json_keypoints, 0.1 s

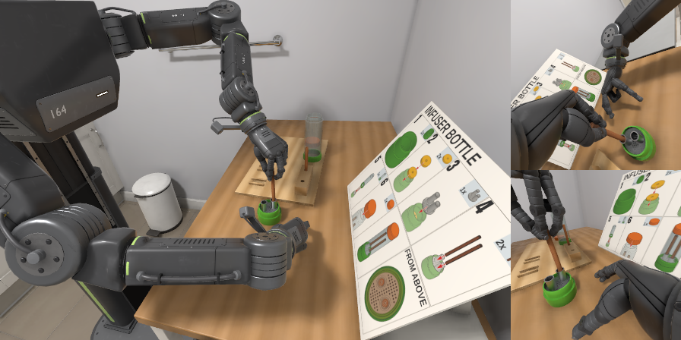R 550 -26 36, -43 57 -70, 80 60 0, 81, tips 13 -8 104, 20 86 105, 5 86 105, -8 34 55, -18 33 50. L 521 49 137, 10 0 -100, -77 63 -8, 1, tips 13 -30 104, 20 -39 105, 6 -47 106, -8 -34 53, -18 -33 48. Base. Camera 621 -419 471, -24 80 -55, 97 23 -8
{"right": {"points": [602.0, -95.0, 119.8, 509.9, -56.6, 36.3, 590.3, 3.9, 36.1], "thumb": [12.7, -7.6, 104.2], "index": [19.6, 86.1, 105.4], "middle": [5.4, 86.3, 105.3], "ring": [-8.3, 34.0, 55.2], "little": [-18.0, 32.9, 50.1]}, "left": {"points": [509.2, 49.2, 256.1, 513.1, 55.9, 135.9, 529.1, 42.7, 137.5], "thumb": [13.3, -29.8, 104.3], "index": [19.6, -39.5, 104.7], "middle": [5.6, -46.8, 105.6], "ring": [-8.3, -33.7, 52.7], "little": [-18.3, -32.9, 47.6]}, "base": [0.0, 0.0, 0.000]}

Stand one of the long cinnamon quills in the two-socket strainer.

{"right": {"points": [602.0, -94.8, 119.9, 509.9, -56.4, 36.4, 590.3, 4.0, 36.0], "thumb": [12.8, -7.7, 104.3], "index": [19.6, 86.3, 105.4], "middle": [5.4, 85.9, 105.3], "ring": [-8.5, 34.0, 55.7], "little": [-17.8, 32.9, 50.0]}, "left": {"points": [508.9, 49.2, 250.4, 513.1, 55.5, 130.3, 528.5, 42.9, 131.8], "thumb": [12.9, -33.3, 103.3], "index": [20.0, -40.6, 105.0], "middle": [4.6, -43.3, 104.3], "ring": [-8.4, -33.8, 52.7], "little": [-18.1, -32.9, 47.4]}}
